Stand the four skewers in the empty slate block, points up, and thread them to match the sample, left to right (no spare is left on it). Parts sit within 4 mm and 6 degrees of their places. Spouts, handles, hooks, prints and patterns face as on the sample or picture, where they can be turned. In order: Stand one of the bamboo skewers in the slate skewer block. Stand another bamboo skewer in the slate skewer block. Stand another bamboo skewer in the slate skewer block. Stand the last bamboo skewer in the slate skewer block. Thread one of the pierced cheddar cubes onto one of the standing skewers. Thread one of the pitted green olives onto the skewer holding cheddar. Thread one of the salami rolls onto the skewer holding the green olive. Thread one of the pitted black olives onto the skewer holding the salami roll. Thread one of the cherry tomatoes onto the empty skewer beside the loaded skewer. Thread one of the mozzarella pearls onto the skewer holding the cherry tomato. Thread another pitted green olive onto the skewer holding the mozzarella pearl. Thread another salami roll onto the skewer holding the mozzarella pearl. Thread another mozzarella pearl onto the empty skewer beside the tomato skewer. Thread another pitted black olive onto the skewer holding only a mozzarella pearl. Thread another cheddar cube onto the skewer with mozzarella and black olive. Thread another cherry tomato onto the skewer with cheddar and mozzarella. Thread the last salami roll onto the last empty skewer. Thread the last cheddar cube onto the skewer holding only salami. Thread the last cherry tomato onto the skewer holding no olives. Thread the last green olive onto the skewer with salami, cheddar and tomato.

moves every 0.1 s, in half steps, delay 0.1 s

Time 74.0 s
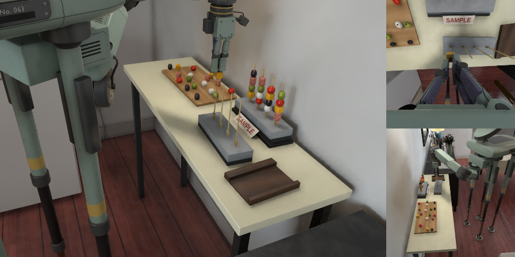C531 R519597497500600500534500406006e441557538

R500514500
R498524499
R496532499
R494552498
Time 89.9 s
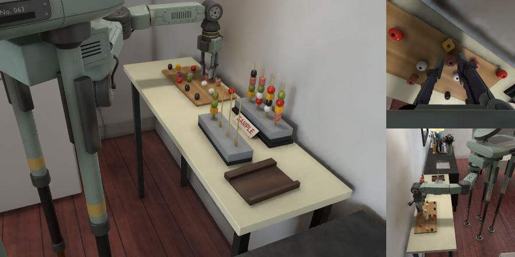C531 R518640586500600500582500442031e436583547

hold
R500502500
R500500500500500500488
hold
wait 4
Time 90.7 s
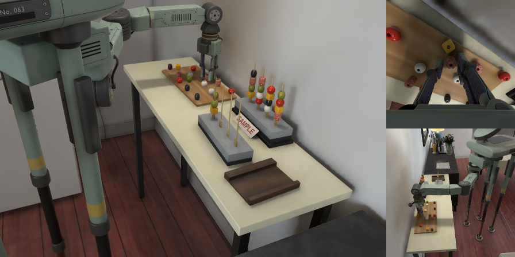C531 R517641586500600500582500442031e436583547

hold
hold
hold
hold
R500486500
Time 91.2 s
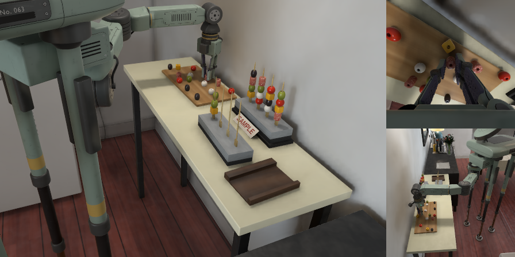C531 R517641586500600500582500442020e436583547

R497468497
R489442490500502500500
R483424477500504500500
R484420456500508500500
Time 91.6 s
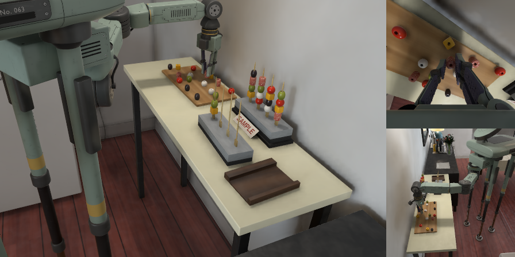C531 R516633585500600500581500442020e434577546

R489426432500514500500
R494436417499518502500
R497444408497518501500e482474491
R500454406497518501500
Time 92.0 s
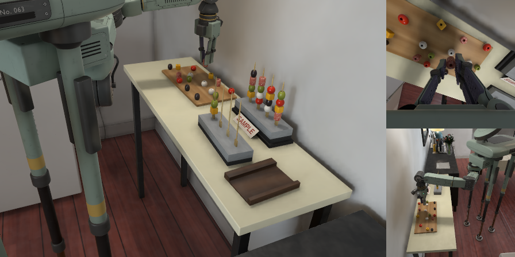C531 R514617569500600501574501433020e428569544

R501460404497518501500
R502462401497520501500
R504464401500520500500
R505464400500520500500
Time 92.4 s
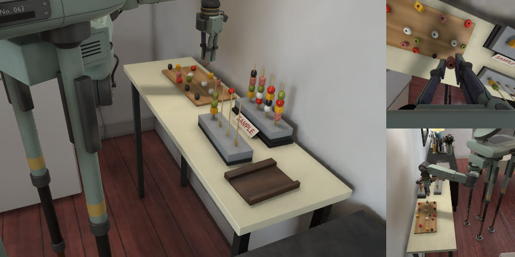C531 R514608549500600500564501423020e426564541

R505464398497520501500
R505464400497520501500
R505464400498520499500
R503464397498520499500
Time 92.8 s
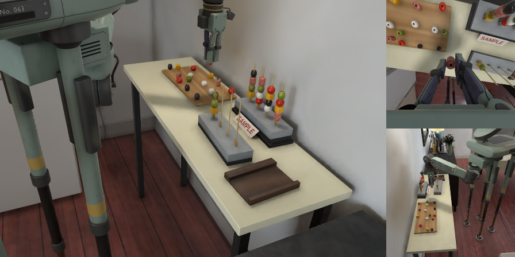C531 R515600527500600501552501415020e429558539

R505466400497520501500
R506466402497520501500e538482490
R505468410497518501500e548506503
R504478437498512499500e540514506
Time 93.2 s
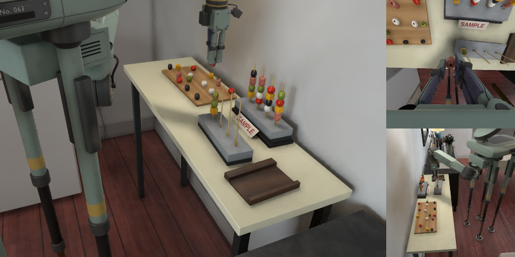C531 R516593506500600501539501408020e437555537

R502488465498506499500e525506503
R500496483
R499498491499502502500
hold
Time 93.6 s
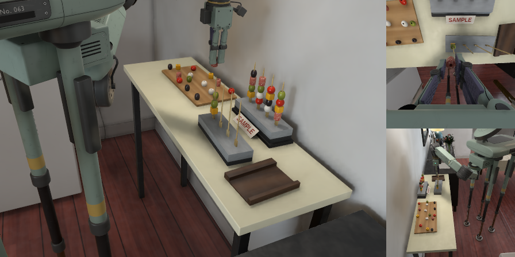C531 R517590498500600500535500406020e440556538

R502500501500500500500
hold
R500500500
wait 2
R503508497
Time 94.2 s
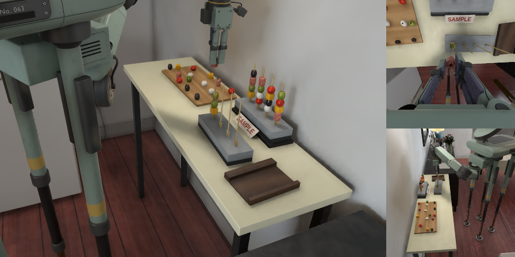C531 R517590498500600500535500406020e440556538

R508518496
R510526495
R510530495
R505528498
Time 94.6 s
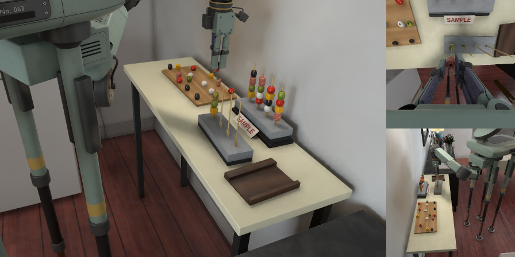C531 R519595497499600500535500406020e442557538

R503524499
R500520500
R500514500500500500507
R500508500
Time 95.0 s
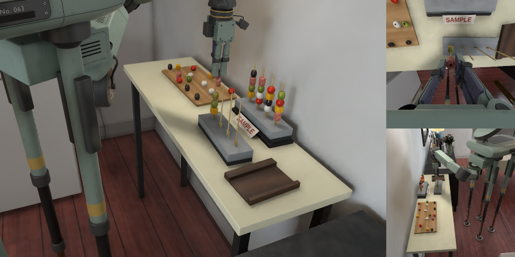C531 R519600497499600500535500406020e442559539

R500504500
hold
R500498500
R496486499
